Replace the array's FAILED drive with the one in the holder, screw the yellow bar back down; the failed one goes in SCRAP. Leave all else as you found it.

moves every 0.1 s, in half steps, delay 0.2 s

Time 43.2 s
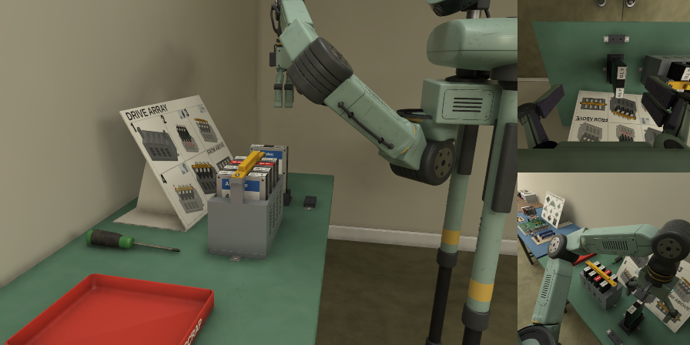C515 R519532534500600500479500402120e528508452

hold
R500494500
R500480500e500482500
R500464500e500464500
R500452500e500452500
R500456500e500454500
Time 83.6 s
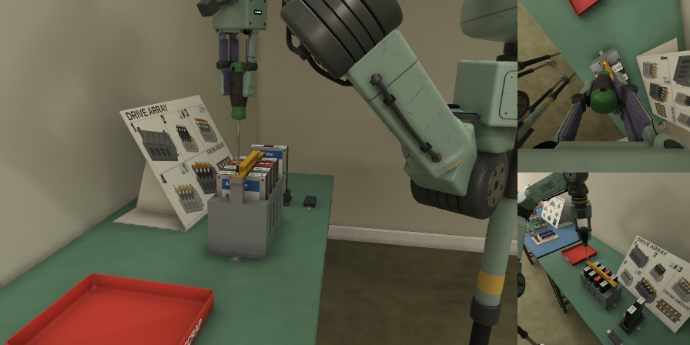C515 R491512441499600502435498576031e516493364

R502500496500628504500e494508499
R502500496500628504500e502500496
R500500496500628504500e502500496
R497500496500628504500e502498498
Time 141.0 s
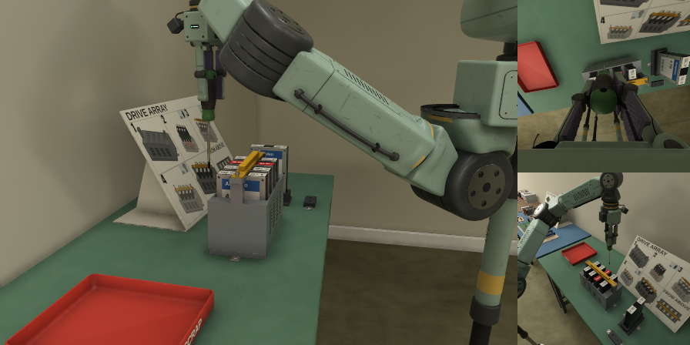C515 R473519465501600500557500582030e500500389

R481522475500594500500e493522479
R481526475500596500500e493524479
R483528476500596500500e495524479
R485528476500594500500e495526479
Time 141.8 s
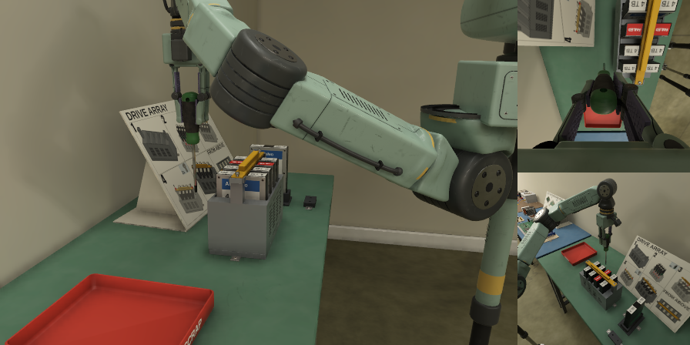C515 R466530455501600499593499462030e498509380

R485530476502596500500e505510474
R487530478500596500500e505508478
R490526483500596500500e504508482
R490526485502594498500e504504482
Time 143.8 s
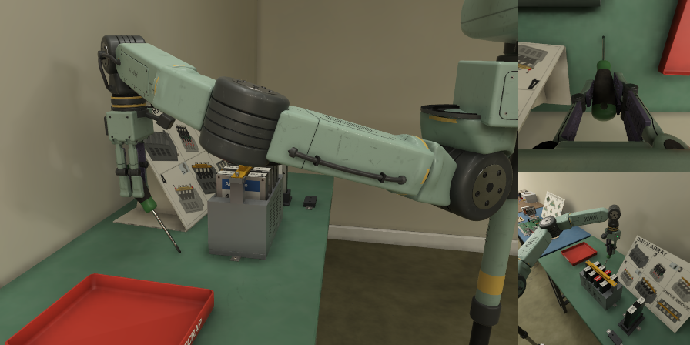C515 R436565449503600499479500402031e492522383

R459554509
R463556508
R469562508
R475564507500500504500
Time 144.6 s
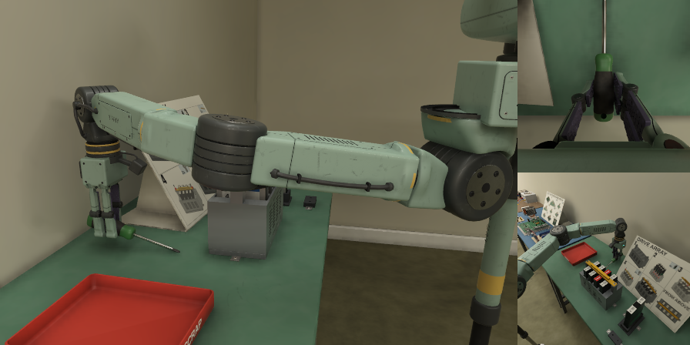C515 R423588452502600499479500402031e488535391

hold
hold
R498502500502500502521
hold
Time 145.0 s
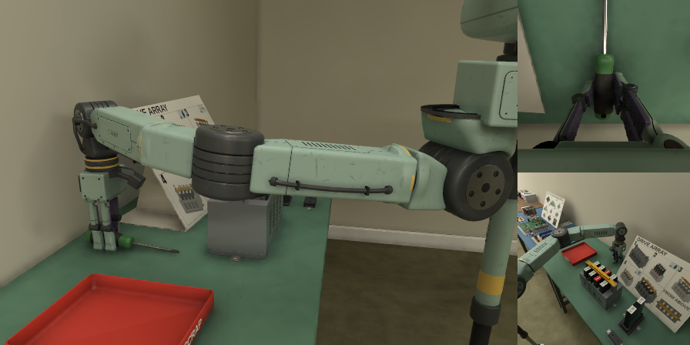C515 R423592452501600499479500402030e488536391

hold
hold
hold
hold
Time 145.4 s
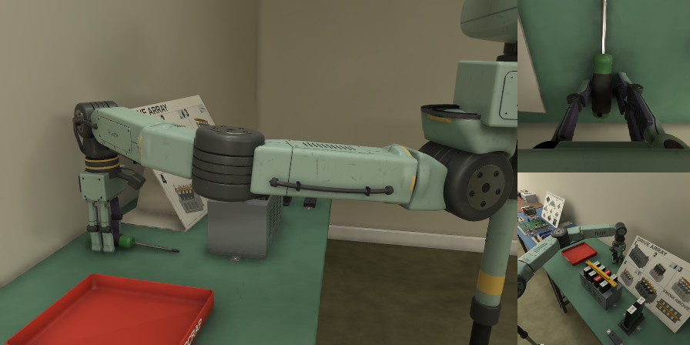C515 R423592452500600500479500402052e488536390

R502488500
R502470500
R510448501
R526430505500496500500
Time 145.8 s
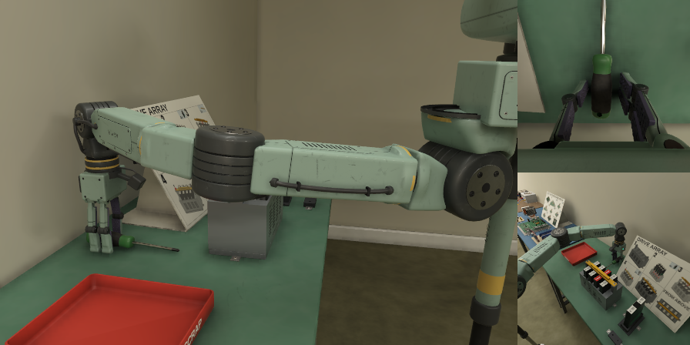C515 R423589452500600500479500402051e488535390

R547422510500478500500
R569422515500452500500
R586426519500434500500
R599428518500432498500
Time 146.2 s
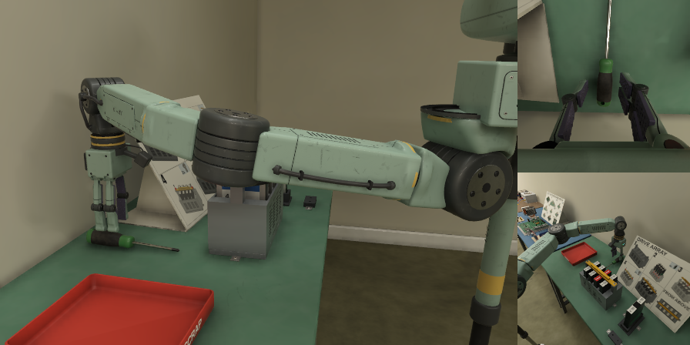C515 R429576454500600500489500401051e491527386

R602428521500434498500
R602428521500436498500
R604428521500430496500
R604432521500426496500
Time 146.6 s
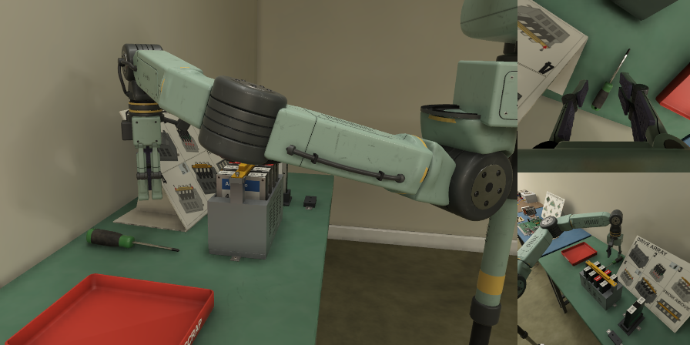C515 R449562458499600500535501406051e495516380

R608436523500424498500
R610444524500432498500e519462496
R612458522500434496500e506486501
R610474522500430496500e501496504
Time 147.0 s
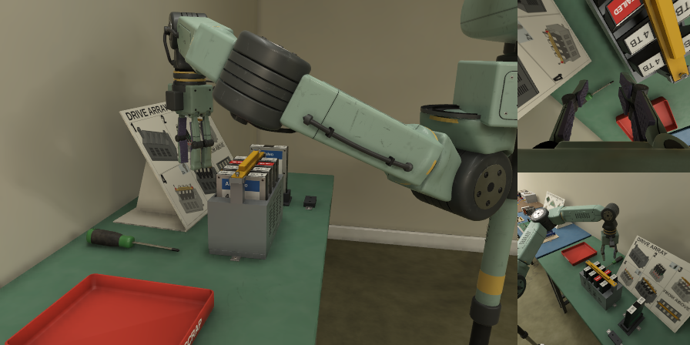C515 R471548462498600500576501435051e501505378

R594498520500438498500e493512507
R569524515500460498500e487520504
R539538509500480496500e488520501
R518538504
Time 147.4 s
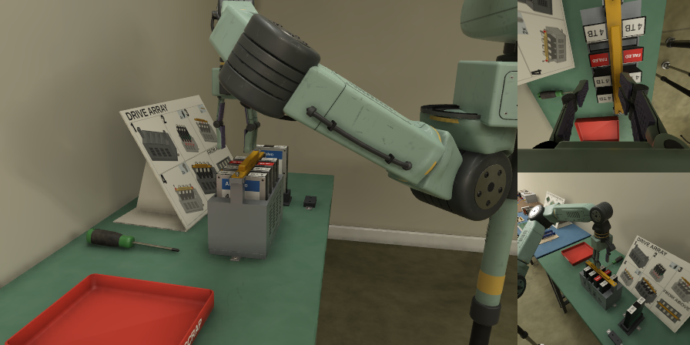C515 R492544466498600500597501474051e500506379

R506524503
R502510500
R500502500
hold
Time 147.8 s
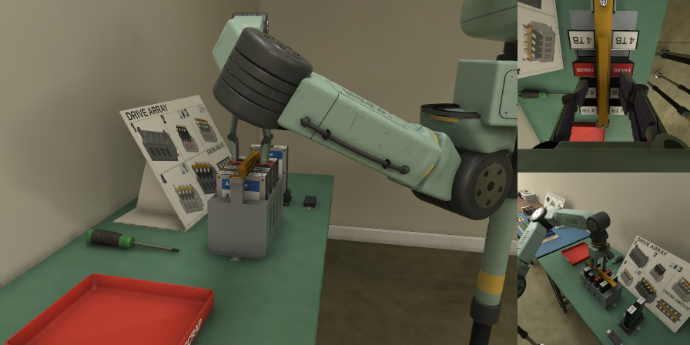C515 R495551467500600500598500479051e499508379

hold
R500500500500500500460
R500500500500500500460
R500500500500500500460
R500500500500500500460
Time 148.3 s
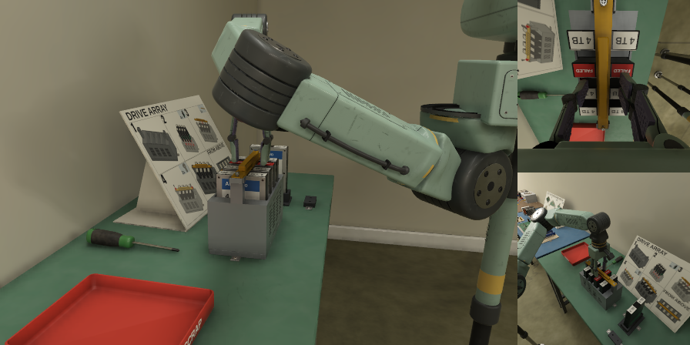C515 R495551467500600500598500479045e499508379

R500500500500500500463
hold
hold
hold
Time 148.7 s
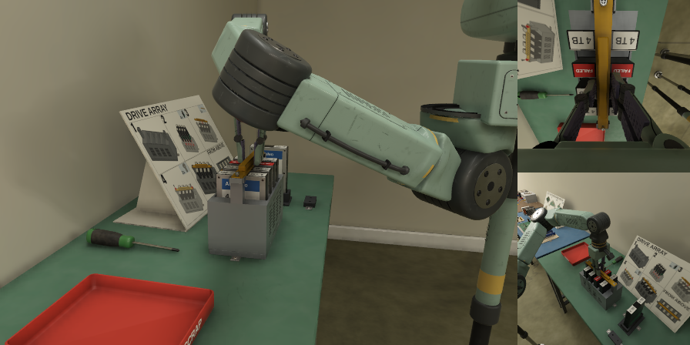C515 R495551467500600500598500479014e499508379

hold
hold
hold
hold
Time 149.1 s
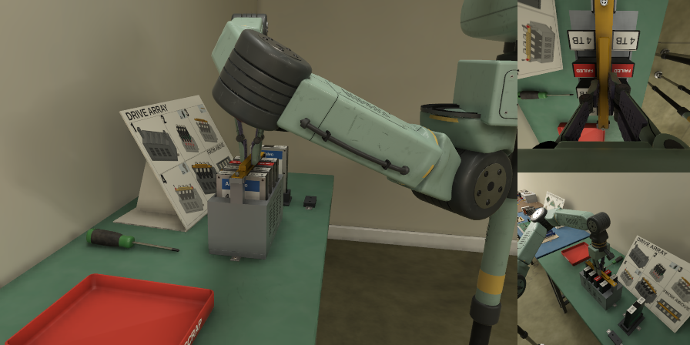C515 R495551467500600500598500479013e499508379

R500494500
R500486500
R500482500
R500484500
R500490500
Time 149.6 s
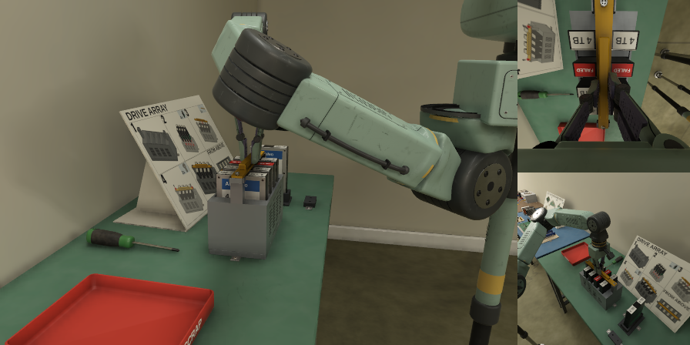C515 R495549467500600500598500479013e500507379

R500494500
hold
hold
R506484499
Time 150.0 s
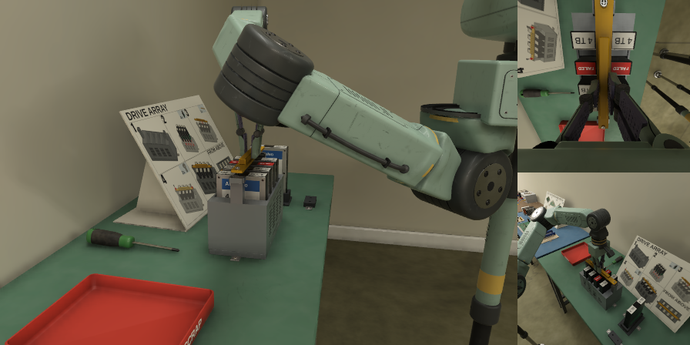C515 R495547467500600500598500479013e500506379

R519472496
R548472490
R575486483
R599498478
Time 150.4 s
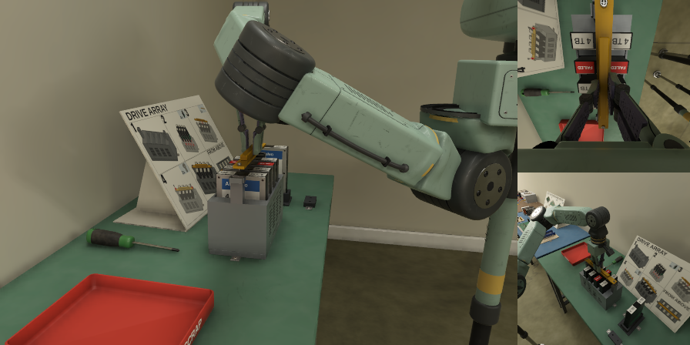C515 R499543466500600500598500479013e501504378

R610510475e497514490
R593544479e484534496
R568580486e480542498
R535608494
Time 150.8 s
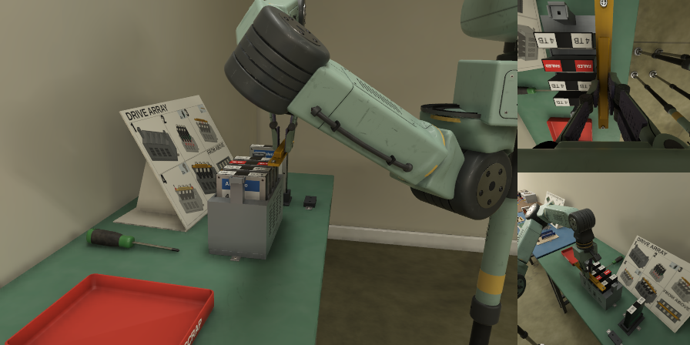C515 R518544462499600500598501479013e502506375

R514620498
R502622500
R500612500
R500596500
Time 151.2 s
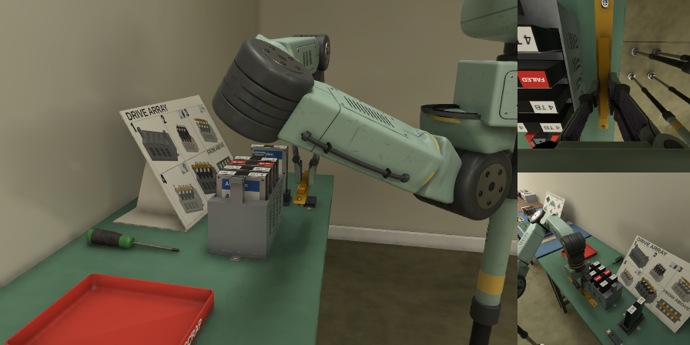C515 R524567461500600499598500479013e498514375

R500576500
R500552500
R500532498
R500522500
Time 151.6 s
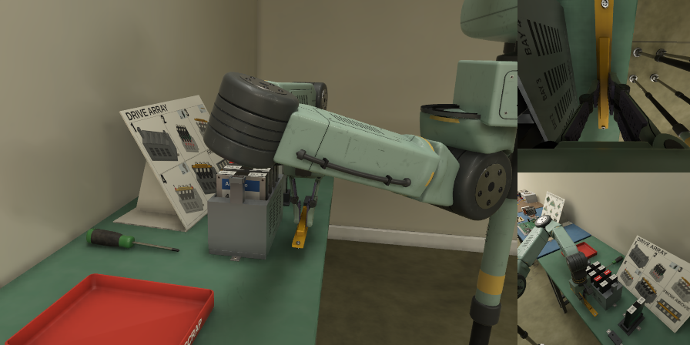C515 R524587461501600500598499479013e495521375

R500518500
hold
hold
hold
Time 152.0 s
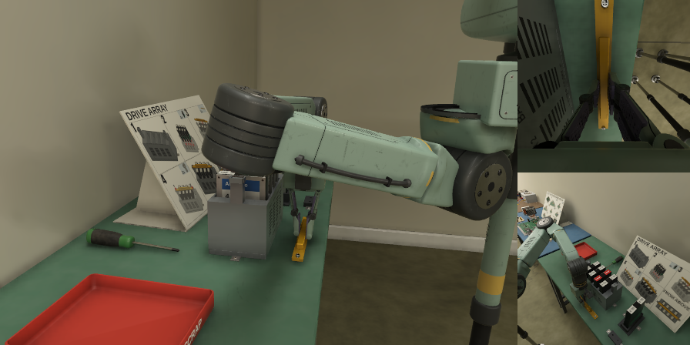C515 R524591461500600500598500479013e495522375

R500500500500500500526
hold
hold
hold
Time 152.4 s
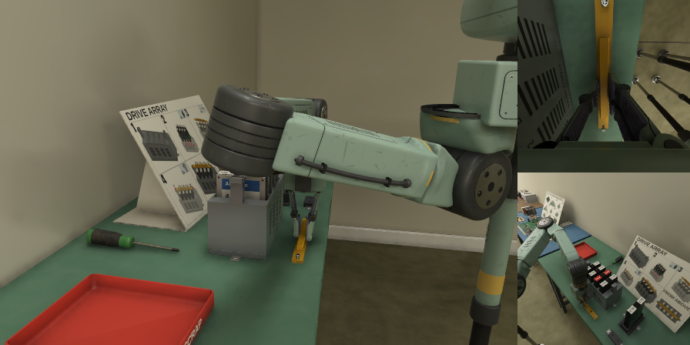C515 R524591461500600500598500479023e495522375

hold
hold
R500488500
R500468500
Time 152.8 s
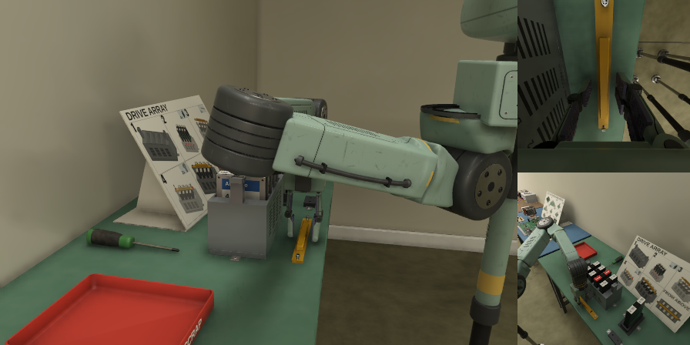C515 R524590461500600500598500479039e495522375

R500440500
R500412500
R498392500
R498376500
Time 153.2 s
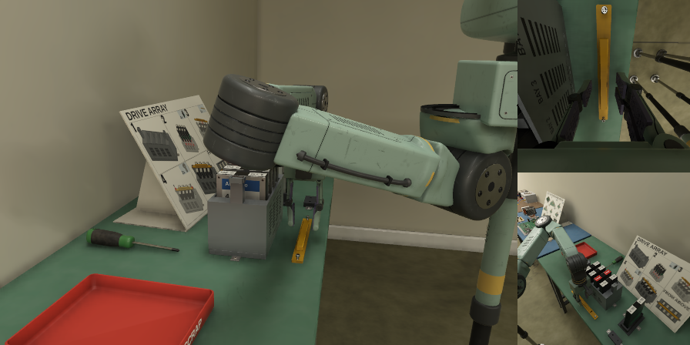C515 R524577461500600500598500479039e497518374

R491374505
R480386514
R472410519
R467438522
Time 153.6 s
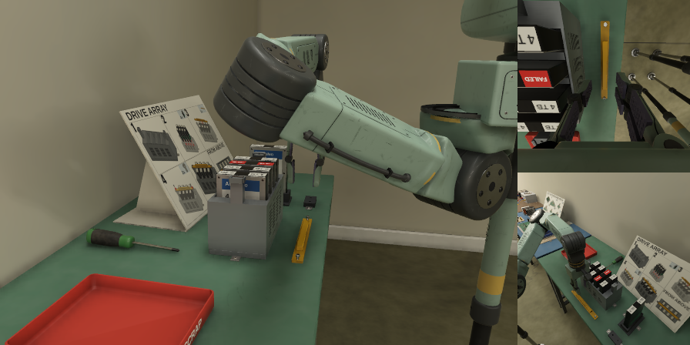C515 R521552462500600501598500479039e500508375

R474466517
R485486510
hold
R500500500
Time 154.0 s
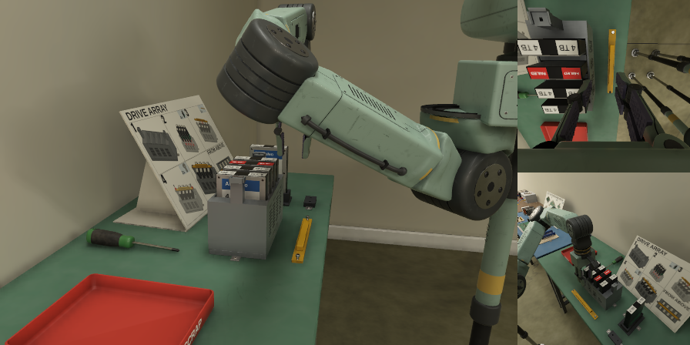C515 R517546465501600500598499479039e501505378

hold
hold
hold
R485502506500500500540
R471502510500500500540
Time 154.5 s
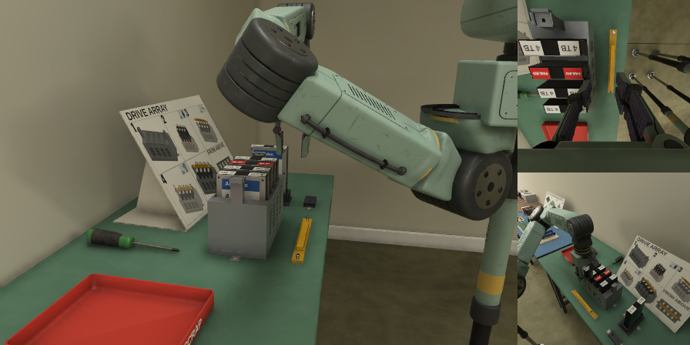C515 R517546465500600500598500479039e501505378

R460504513500500500540
R460504513500500500540
R460502515500500502540
R460502515500500502540
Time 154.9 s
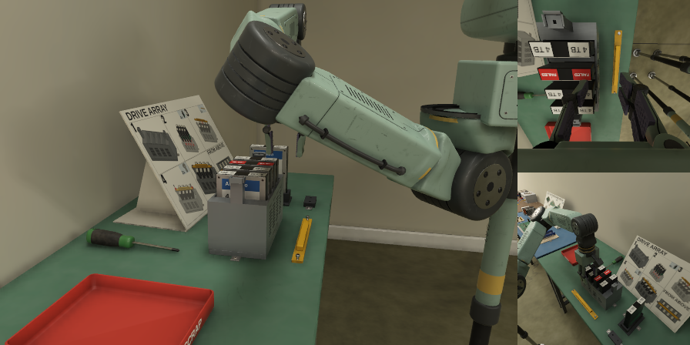C515 R511547467501600500598499479060e499506380

R460504515500500500540
R458506513500500500538
R462512511
R466520512
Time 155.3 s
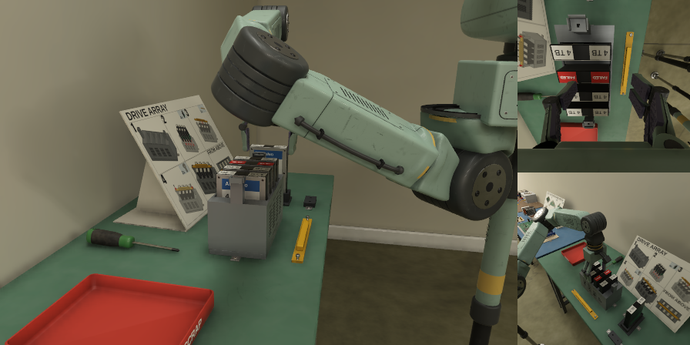C515 R503547470501600500598499479095e498508383

R477530509
R485538506
R494542503
R498542502
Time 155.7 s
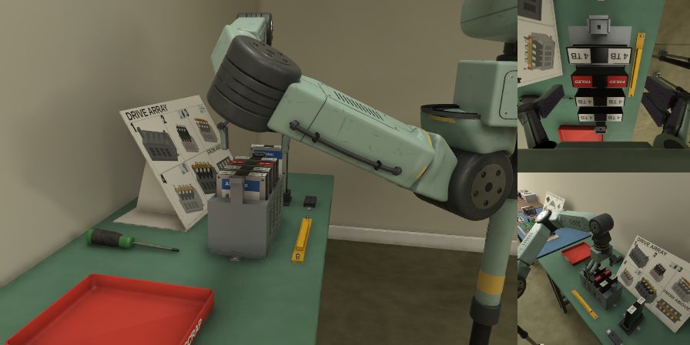C515 R497552472500600500598500479120e496511384

R500536500
R500530498
R500518500
hold
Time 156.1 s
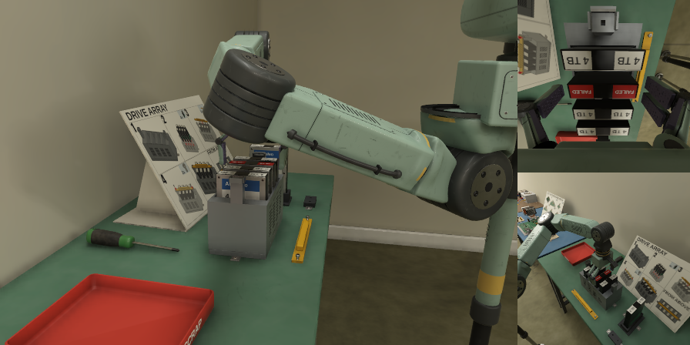C515 R496560473500600500598500479120e495514383

hold
hold
R500498498500500500460
R500500498500500500460
R500500500500500500460
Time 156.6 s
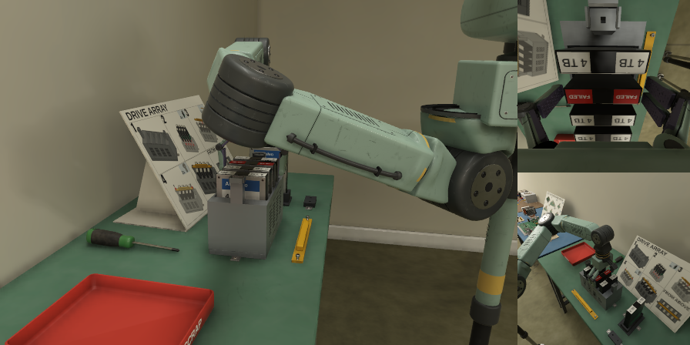C515 R496561473500600500598500479119e495514383

R500500500500500500460
R500500500500500500460
R502500500500500500490
R502500500500500500490
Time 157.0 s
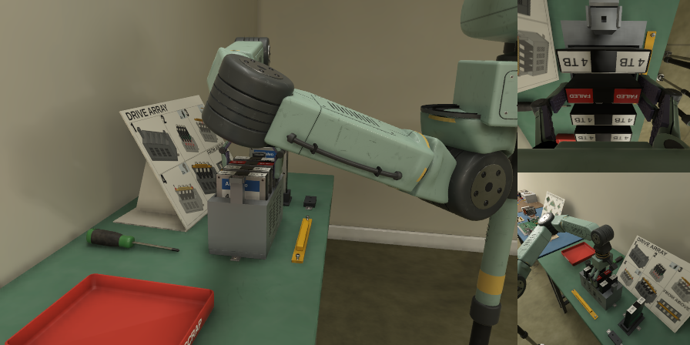C515 R496561473500600500598500479101e495514383

R502500500500500500490
hold
hold
hold
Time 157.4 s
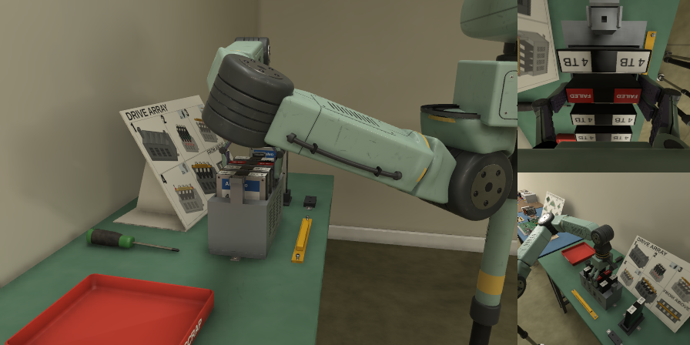C515 R496561473500600500598500479101e495514383

hold
R502494500
R502488500
R502476500
R502460500
R502436500
R500422500
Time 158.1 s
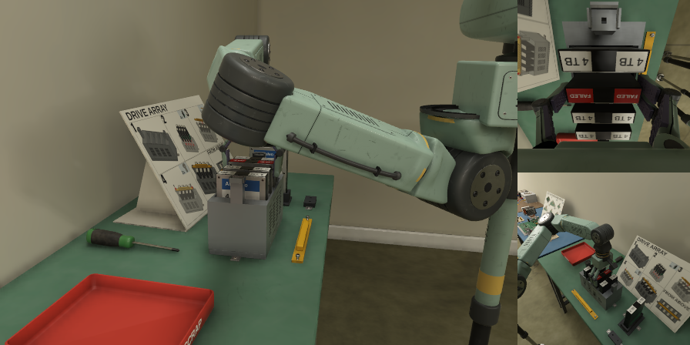C515 R496557473500600500598500479101e496513384

R500394500
R502382500
R502384500
R500402500
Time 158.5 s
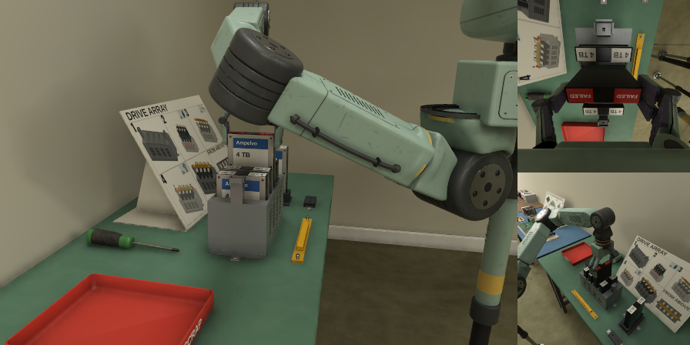C515 R496535473500600500598500479101e499504386

R498424500
R500446500
R500472500
R500488500
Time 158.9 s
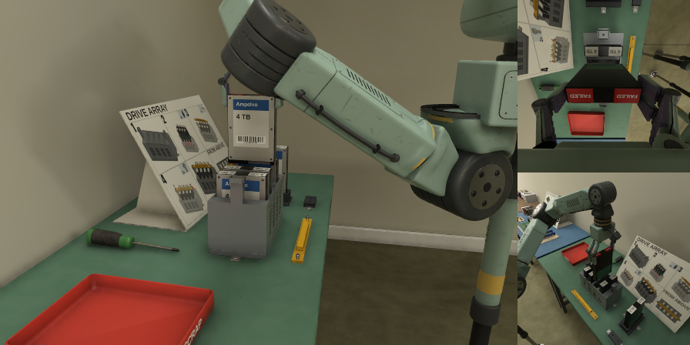C515 R496523473500600500598500479101e502497390

hold
hold
hold
R492492483
R482486464
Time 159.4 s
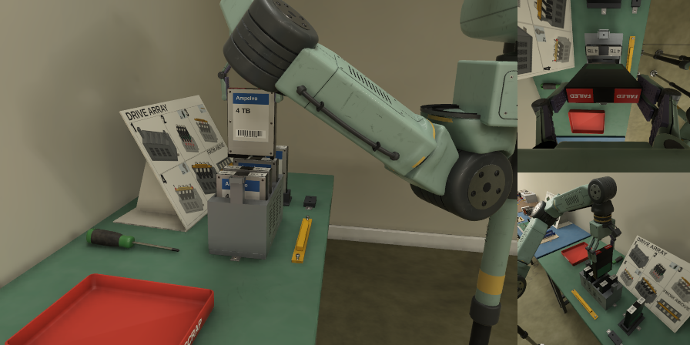C515 R496521473500600500598500479101e502497390

R471480440
R463478425
R455482410500502500500e514512435
R448490399e525506427
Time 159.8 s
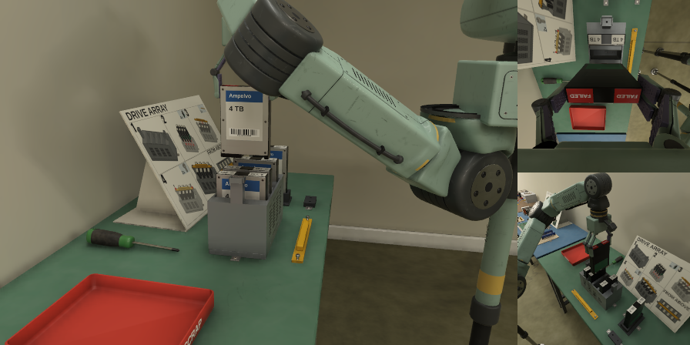C515 R490518460500600500598500479101e503498382

R446500395496500501500e535500426
R448510397492500501500e539496432
R450524399485502504500e537494442
R451536403481502506500e534494452
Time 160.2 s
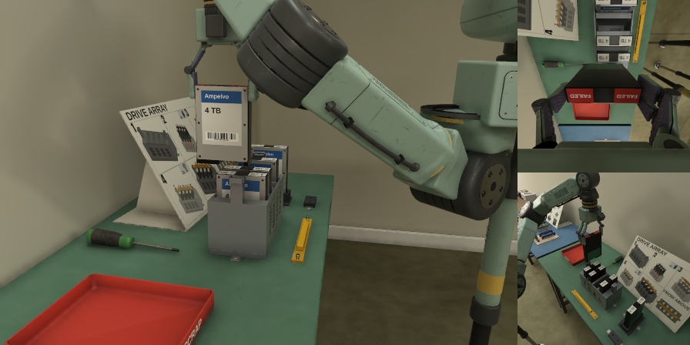C515 R479520439500600497598500478101e509500367

R453544408479500505500e525504459
R455548410479500504500e519516460
R453554408481500504500e515524462
R453554408481500504500e515526462
